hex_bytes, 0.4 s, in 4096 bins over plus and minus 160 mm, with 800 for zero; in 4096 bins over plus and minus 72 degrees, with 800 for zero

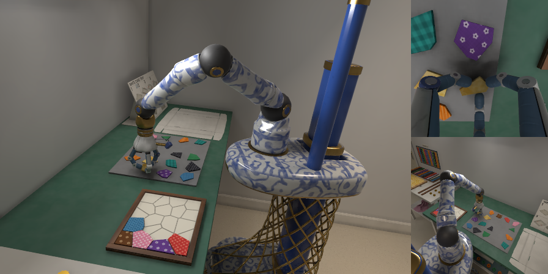R -188 569 955, 1 100 -2, -59 -1 -81, 29, tips 0 -24 132, 18 10 133, -19 11 133. Base. Camera 594, 3 40 92, 100 -9 0

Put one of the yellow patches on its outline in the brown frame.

ADEA7B7368077F99FAE708008008007F48007F5800800800800800800
